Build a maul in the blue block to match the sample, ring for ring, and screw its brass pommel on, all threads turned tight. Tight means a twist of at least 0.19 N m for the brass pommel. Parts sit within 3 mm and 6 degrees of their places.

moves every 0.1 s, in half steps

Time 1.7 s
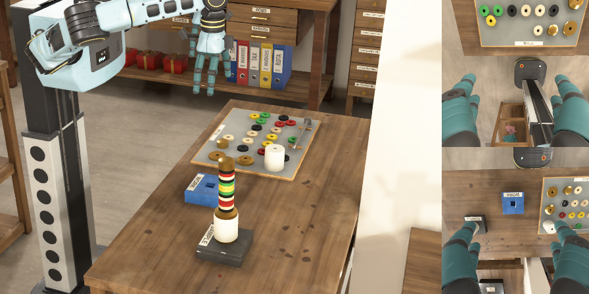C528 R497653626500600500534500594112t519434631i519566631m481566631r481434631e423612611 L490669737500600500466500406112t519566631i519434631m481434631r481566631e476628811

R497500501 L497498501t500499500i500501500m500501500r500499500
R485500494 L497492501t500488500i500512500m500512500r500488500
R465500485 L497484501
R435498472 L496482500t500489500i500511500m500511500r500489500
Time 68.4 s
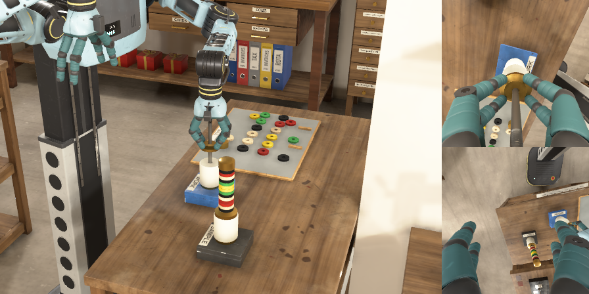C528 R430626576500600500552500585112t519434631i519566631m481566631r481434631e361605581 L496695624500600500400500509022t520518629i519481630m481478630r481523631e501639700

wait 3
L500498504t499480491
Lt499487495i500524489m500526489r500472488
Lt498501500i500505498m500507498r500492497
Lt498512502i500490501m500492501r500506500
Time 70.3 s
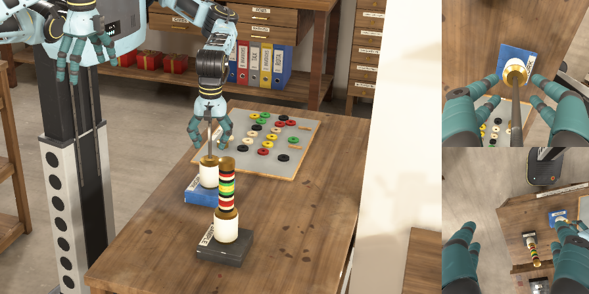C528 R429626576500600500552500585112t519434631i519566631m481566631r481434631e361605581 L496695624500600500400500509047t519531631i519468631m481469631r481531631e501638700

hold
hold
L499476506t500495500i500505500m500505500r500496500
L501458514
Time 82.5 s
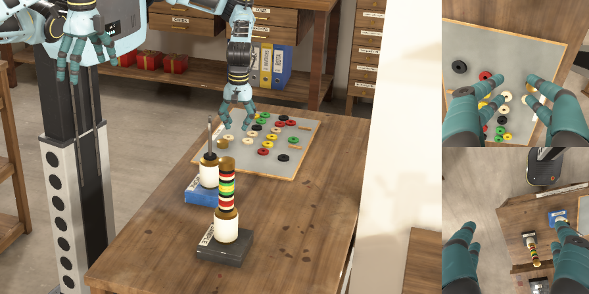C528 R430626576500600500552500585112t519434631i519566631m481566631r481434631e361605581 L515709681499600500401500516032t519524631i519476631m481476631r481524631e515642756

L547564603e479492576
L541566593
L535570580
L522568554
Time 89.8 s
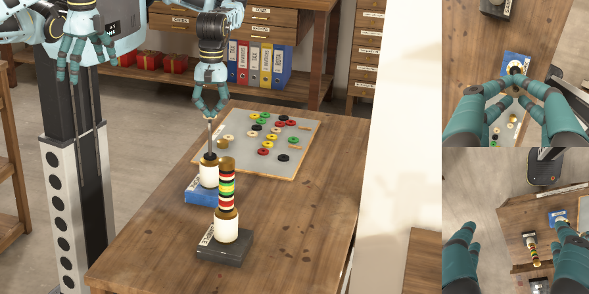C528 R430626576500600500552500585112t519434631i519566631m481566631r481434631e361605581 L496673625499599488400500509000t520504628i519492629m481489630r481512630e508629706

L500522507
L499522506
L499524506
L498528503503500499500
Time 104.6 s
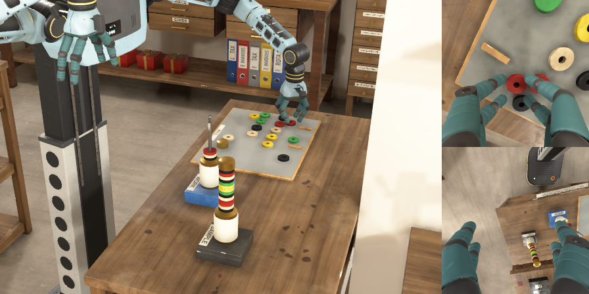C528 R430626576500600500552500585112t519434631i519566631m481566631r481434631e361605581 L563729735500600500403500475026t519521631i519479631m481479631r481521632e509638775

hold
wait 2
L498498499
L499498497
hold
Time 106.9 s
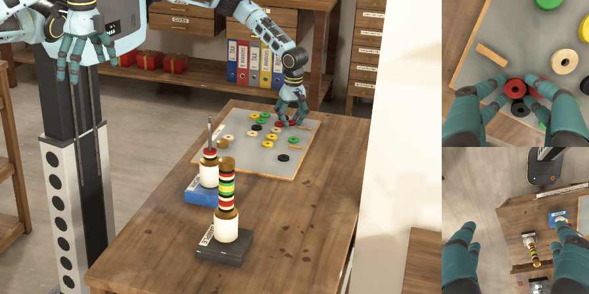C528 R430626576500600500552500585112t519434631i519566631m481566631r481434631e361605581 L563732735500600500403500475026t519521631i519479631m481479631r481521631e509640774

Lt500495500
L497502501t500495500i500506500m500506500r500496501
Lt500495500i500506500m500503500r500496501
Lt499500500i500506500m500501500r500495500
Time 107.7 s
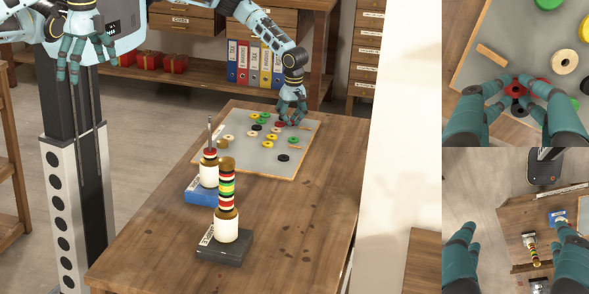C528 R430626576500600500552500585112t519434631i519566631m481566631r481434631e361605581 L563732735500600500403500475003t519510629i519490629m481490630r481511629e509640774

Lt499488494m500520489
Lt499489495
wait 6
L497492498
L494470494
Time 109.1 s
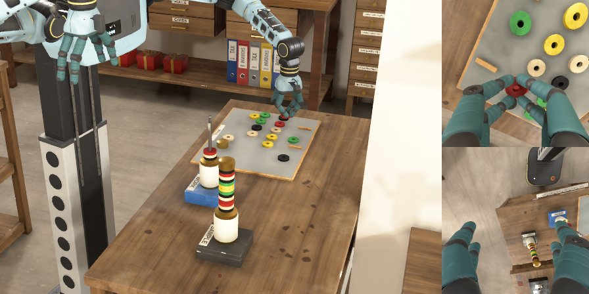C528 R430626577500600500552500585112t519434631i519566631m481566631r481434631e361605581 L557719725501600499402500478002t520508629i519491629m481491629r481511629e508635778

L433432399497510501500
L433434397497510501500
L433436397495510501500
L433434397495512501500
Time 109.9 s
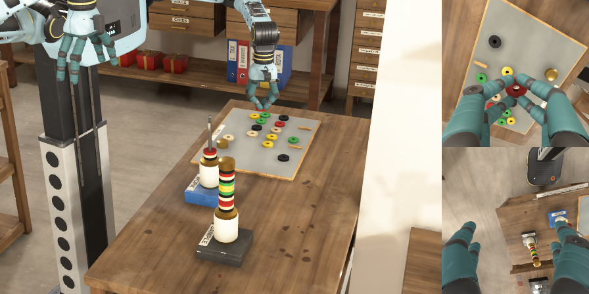C528 R430626576500600500552500585112t519434631i519566631m481566631r481434631e361605581 L533697689501600495400500491001t521508629i519491629m481491629r481512629e514632767

L433436399495510501500
L433436399495512501500
L431436400495512501500
L433436399496510500500
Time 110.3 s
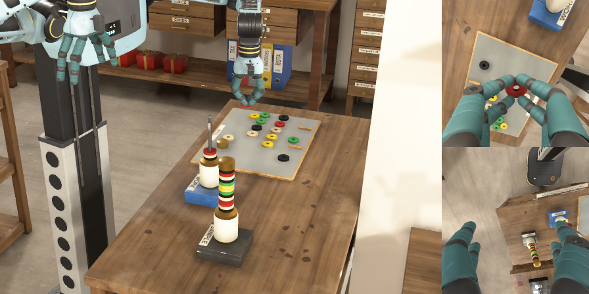C528 R430626576500600500552500586112t519434631i519566631m481566631r481434631e361605581 L521685671500600492400500498001t521508629i519491629m481491629r481512629e518631753

L433436399496510500500
L433436399496510500500e506478402
L433436399495512501500e499474398
L434436402496512500500e492474398
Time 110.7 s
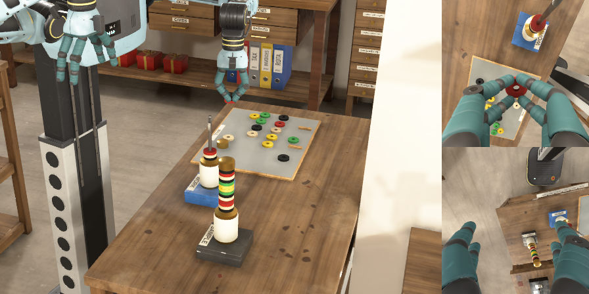C528 R430626576500600500552500585112t519434631i519566631m481566631r481434631e361605581 L509674652499600490400500504001t521508629i519491629m481491629r481512629e519627736

L436442403496510500500e484472396
L441452406496508500500
L451466417
L464480433
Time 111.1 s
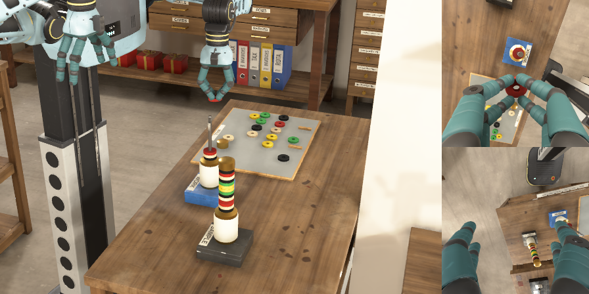C528 R429626576500600500552500585112t519434631i519566631m481566631r481434631e361605581 L500667638499599489400500509001t521508629i519491629m481491629r481512629e515623718

L479490456
L489496475
L494498490
hold
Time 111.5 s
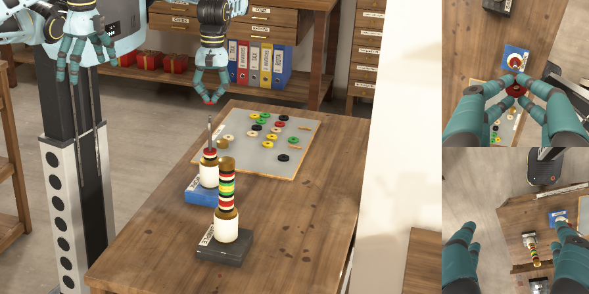C528 R430626576500600500552500585112t519434631i519566631m481566631r481434631e361605581 L497666631499599489400500509001t521508629i519491629m481491629r481512629e512622712

hold
hold
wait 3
L500500507
hold
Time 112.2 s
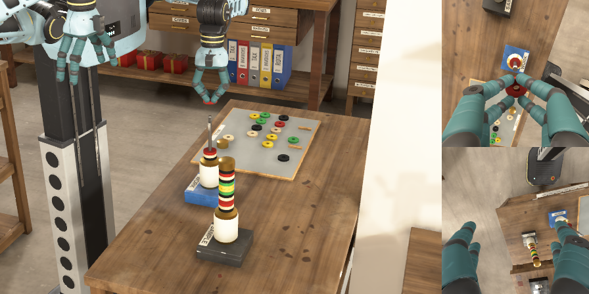C528 R429626576500600500552500585112t519434631i519566631m481566631r481434631e361605581 L497666631499599488400500509001t521508629i519491629m481491629r481512629e512622712

hold
hold
hold
L499508478
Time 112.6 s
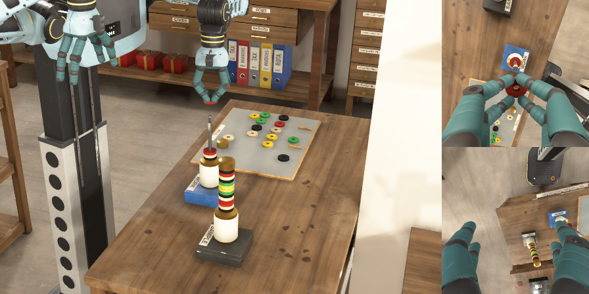C528 R429626576500600500552500585112t519434631i519566631m481566631r481434631e361605581 L497666631499599488400500509001t521508629i519491629m481491629r481512629e512622712

L499520458
L498526460
L498524480
L499520497
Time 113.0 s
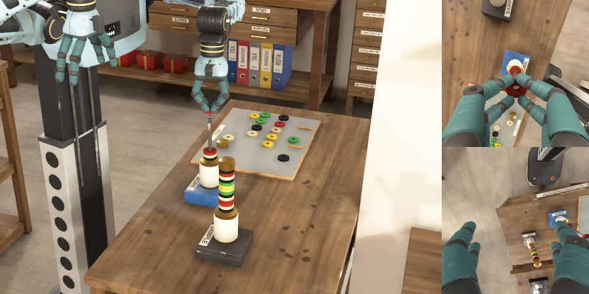C528 R429626576500600500552500585112t519434631i519566631m481566631r481434631e361605581 L497670624499599489400500509001t521508629i519491629m481491629r481512629e509624706

L500516504
L499516506
L499518506
L499520506
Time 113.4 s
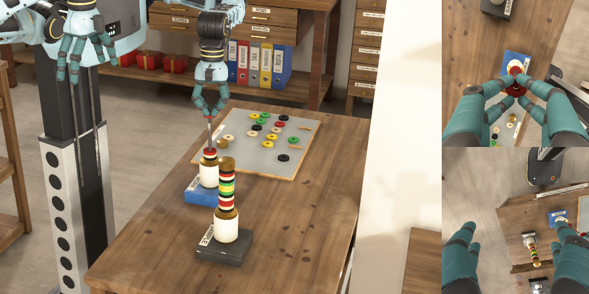C528 R430626576500600500552500586112t519434631i519566631m481566631r481434631e361605581 L497673625499599488400500509001t521508629i519491629m481491629r481512629e509625707

L499520506
L499522506
L499524506
L500524504
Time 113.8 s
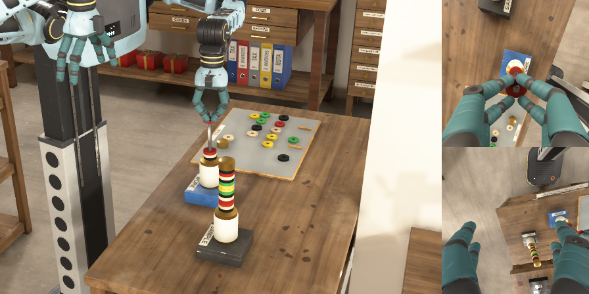C528 R429626576500600500552500585112t519434631i519566631m481566631r481434631e361605581 L497677625499599488400500509001t521508629i519491629m481491629r481512629e509628707

L499526502503500499500
L499542502507500500500
L498564499512502500500e482518476
L500576496514500499500e476520470
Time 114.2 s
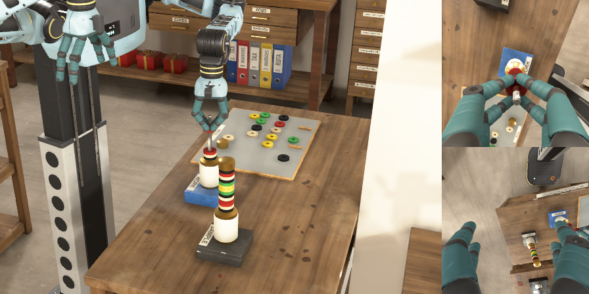C528 R430626576500600500552500585112t519434631i519566631m481566631r481434631e361605581 L497685625499600493400500509001t521508629i519491629m481492629r481512630e508630705

L499574497514500499500
L497560501511500497500
L496538502508500498500
L498518503
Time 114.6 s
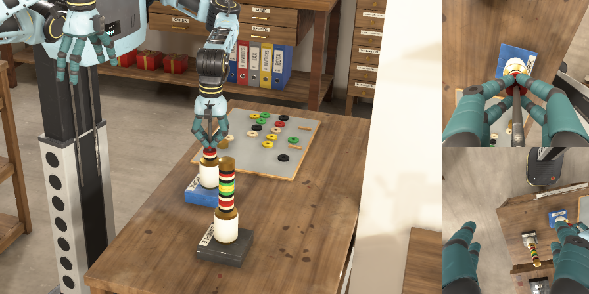C528 R429626576500600500552500586112t519434631i519566631m481566631r481434631e361605581 L497695624500600500400500509001t521508629i519491629m481492629r481512630e503633701

hold
hold
hold
hold
L498498503500502500500i500519491m500518491
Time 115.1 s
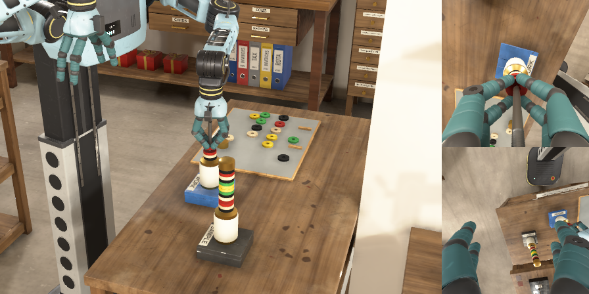C528 R430626576500600500552500585112t519434631i519566631m481566631r481434631e361605581 L497696624500600500400500509001t521508629i519491629m481492629r481512630e503634700

L498498503500504500500t498495498i500511495m500511495r500487494
L498498503500506500500t498507501i500497500m500496500r500501499
L498496503498506499500t498515503i500486502m500486502r500511502
L498496503498508499500t498516503i500484502m500483502r500513502
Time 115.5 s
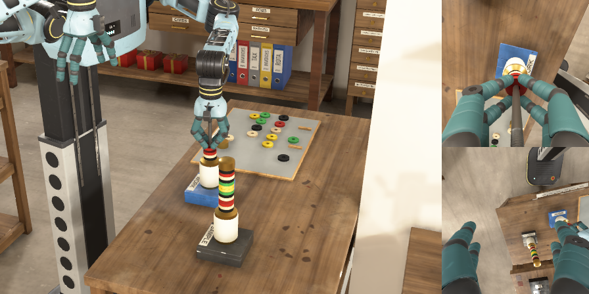C528 R429626576500600500552500585112t519434631i519566631m481566631r481434631e361605581 L497696624500600500401500512011t519514630i519488630m481488629r481513629e503634700

L500494504m500487502
L500478504500504500500t500504500i500494501
L501460514i500498500m500498500r500502500
L503458550
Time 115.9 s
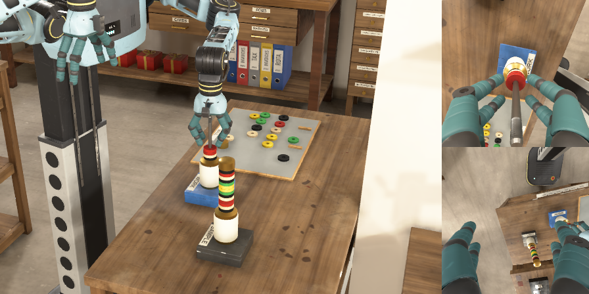C528 R429626576500600500552500585112t519434631i519566631m481566631r481434631e361605581 L497693625500600500401500515033t519525631i519476631m481476631r481524631e504632701

L506470589
L510488619e557498605
L514506633e552500615
L514524633
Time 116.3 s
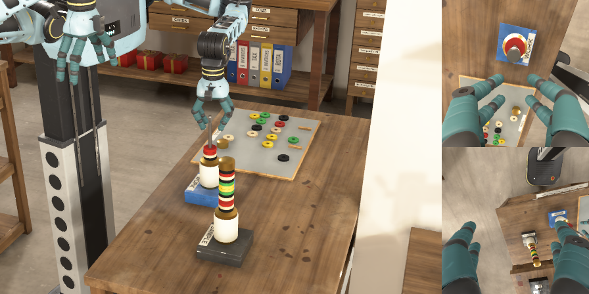C528 R430626576500600500552500585112t519434631i519566631m481566631r481434631e361605581 L499689642501600499401501515033t519525631i519476631m481476631r481524631e514631718

L514542628
L515552622
L516560620
L517564618502502501500
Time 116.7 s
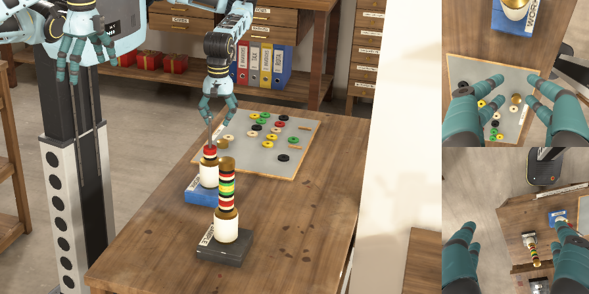C528 R429626576500600501552499585112t519434631i519566631m481566631r481434631e361605581 L502697663501600499401501515033t519525631i519476631m481476631r481524631e518635738

L519566619
L519564619e486504605
L517564618e479502601
L516564617e474498598
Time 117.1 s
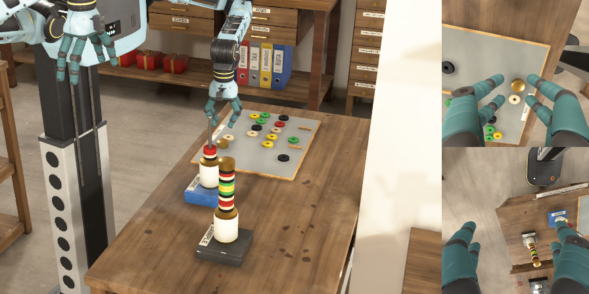C528 R430626576500600500552500585112t519434631i519566631m481566631r481434631e361605581 L505708682500600499401501516033t519525631i519476631m481476631r481524631e516636758

L516564613e469498590
L515568603
L513570586
L507568560
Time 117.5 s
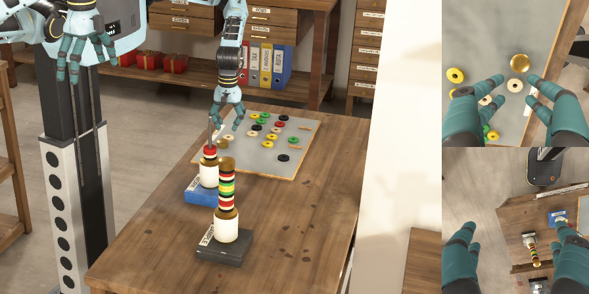C528 R430626576500600500552500585112t519434631i519566631m481566631r481434631e361605581 L509721702500600499401500516033t519525631i519476631m481476631r481524631e511636773

L503558534
L501536514
hold
L499504502
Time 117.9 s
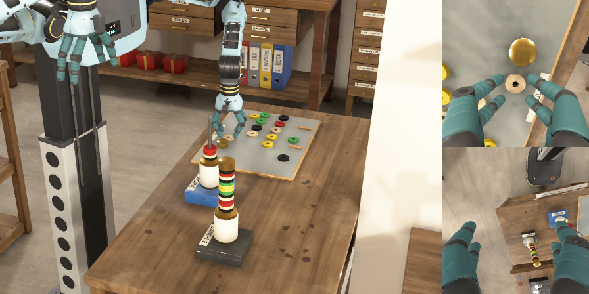C528 R430626576500600500552500585112t519434631i519566631m481566631r481434631e361605581 L510729706500600500401500516033t519525631i519476631m481476631r481524631e509638774

hold
hold
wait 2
L498498499
hold
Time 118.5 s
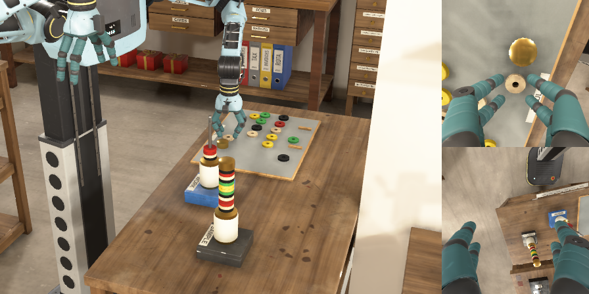C528 R430626576500600500552500585112t519434631i519566631m481566631r481434631e361605581 L509729706500600500401500516033t519525631i519476631m481476631r481524631e509638774

hold
hold
L497514501t500495500i500505500m500505500r500495500
L498524499
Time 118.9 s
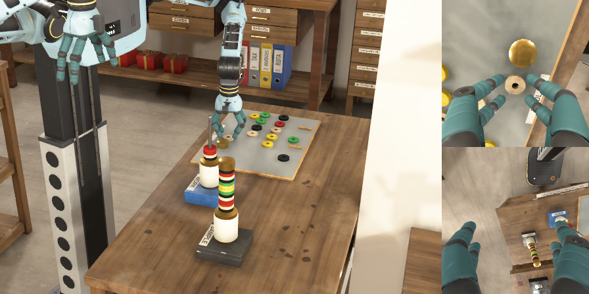C528 R430626576500600500552500585112t519434631i519566631m481566631r481434631e361605581 L509730706500600500401500516028t519522631i519478631m481478631r481522631e509639774

L500524500t500495500i500505500r500495500
Lt500495500i500505500m500504500r500495500
Lt500495500i500505500m500504500r500495500
Lt500495500i500505500m500504500r500495500
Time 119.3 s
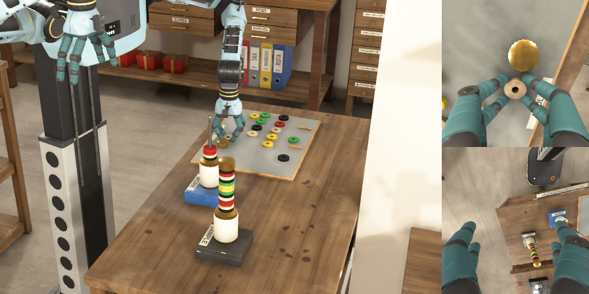C528 R429626576500600500552500585112t519434631i519566631m481566631r481434631e361605581 L509732706500600500401500516016t519516631i519483631m481483631r481518631e510640772

Lt500495500i500505500m500504500r500494500
Lt500497500i500502500m500505500r500494500
Lt500497498i500505498m500505498r500494498
Lt500491496i500515494m500514494r500485493
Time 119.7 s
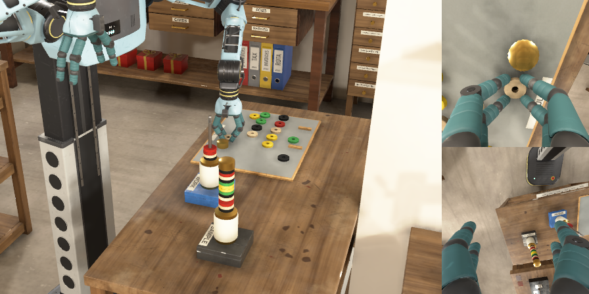C528 R429626576500600500552500585112t519434631i519566631m481566631r481434631e361605581 L509732706500600500401500516013t519514631i519485631m481484631r481516632e510640772

Lt499486493i500523489m500522489r500477488
Li500520491m500520491r500479490
Lt499495498i500511495m500512495r500485494
L498500503t499494497i500512494m500513494r500485493
L498482503t499493497i500513493m500514494r500484493
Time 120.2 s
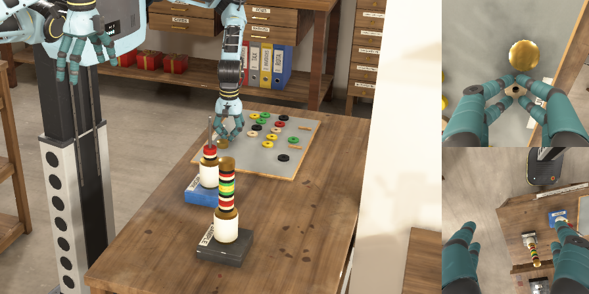C528 R429626576500600500552500585112t519434631i519566631m481566631r481434631e361605581 L509732706500600500401500516001t519508629i519491629m481489629r481512630e510640772

L499458502i500515493m500515493r500483492
L499426495t499492496i500516492m500516492r500481491
L496406484t499491496i500517491m500517491r500480490
L491400460497500501500e515468490
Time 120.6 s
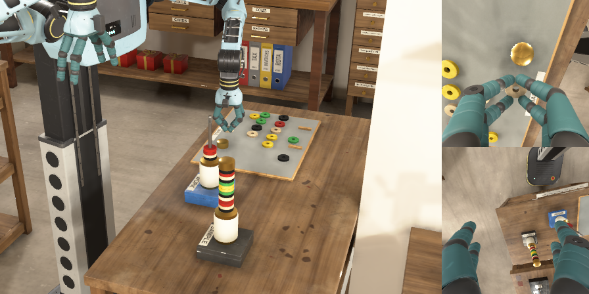C528 R430626576500600500552500585112t519434631i519566631m481566631r481434631e361605581 L509724705500600499401500516000t520507628i519491629m481489629r481512630e509636775

L487404435497498501500
L484410415496498502500
L485412406496496502500
L484414403495496501500
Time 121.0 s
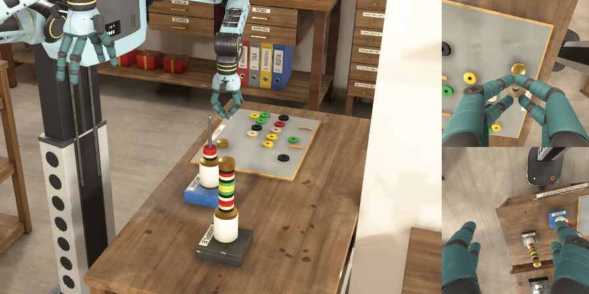C528 R430626576500600500552500585112t519434631i519566631m481566631r481434631e361605581 L507705691500600497401500515000t520506628i519492629m481490629r481512630e514633767

L484414403493496500500
L481414404493498500500
L481414404493498500500
L481414404495498501500e516472408
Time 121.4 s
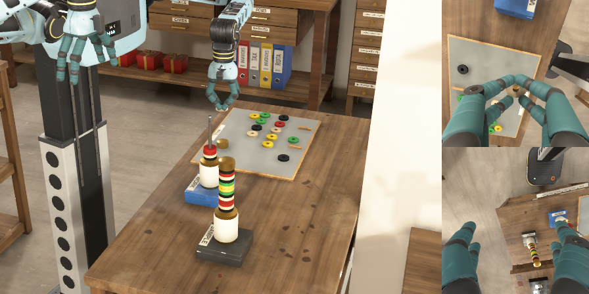C528 R430626576500600500552500585112t519434631i519566631m481566631r481434631e361605581 L504690674500600494401500513000t520506628i519492629m481489629r481513630e518631752

L483414405495496501500e511468409
L483414405493496500500e504466408
L483418405493496500500e498470411
L483426405493498500500e492472410
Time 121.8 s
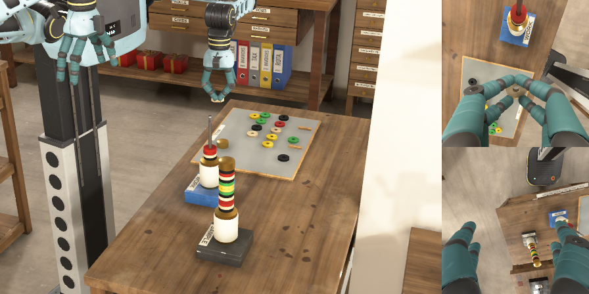C528 R430626576500600500552500585112t519434631i519566631m481566631r481434631e361605581 L501675656499600491401500510000t520506628i519492629m481490629r481513630e519625735

L483438405495498501500e486472409
L486458409
L487474414
L490488430497500498500
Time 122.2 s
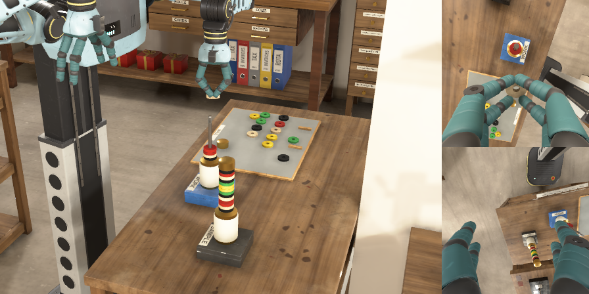C528 R429626576500600500552500585112t519434631i519566631m481566631r481434631e361605581 L498666639498599489400499509000t520506628i519492629m481490629r481513630e516621719

L493496448
L495500469
L497500485
hold
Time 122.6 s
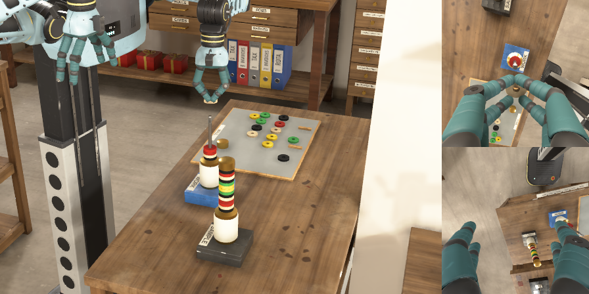C528 R429626576500600500552500585112t519434631i519566631m481566631r481434631e361605581 L497666631499599489400500509000t520506628i519492629m481490629r481513630e513620712

L500500500
hold
hold
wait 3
L499498506
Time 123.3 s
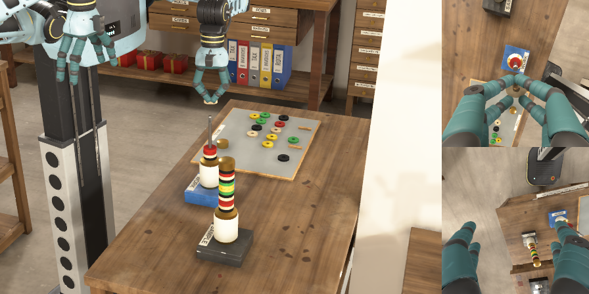C528 R429626576500600500552500585112t519434631i519566631m481566631r481434631e361605581 L497666631499599488400500509000t520506628i519492629m481490629r481513630e512620712

hold
hold
hold
L499508478
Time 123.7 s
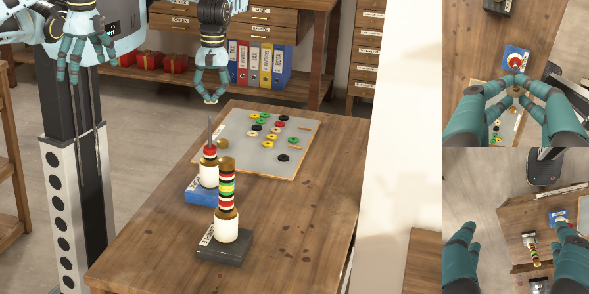C528 R429626576500600500552500585112t519434631i519566631m481566631r481434631e361605581 L497666631499599488400500509000t520506628i519492629m481490629r481513630e513620712

L497518457
L496524459
L497524477
L500520496
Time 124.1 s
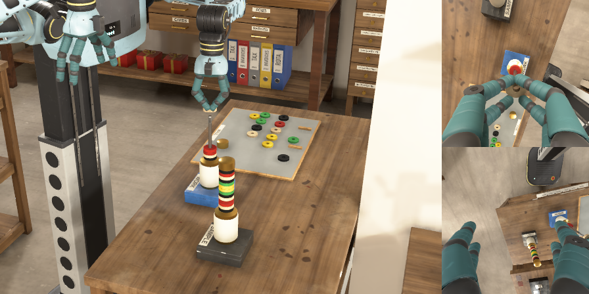C528 R429626576500600500552500585112t519434631i519566631m481566631r481434631e361605581 L497669625499599489400500509000t520506628i519492629m481490629r481513630e509622706

L500518504
L500516507
L499518506
L500518504
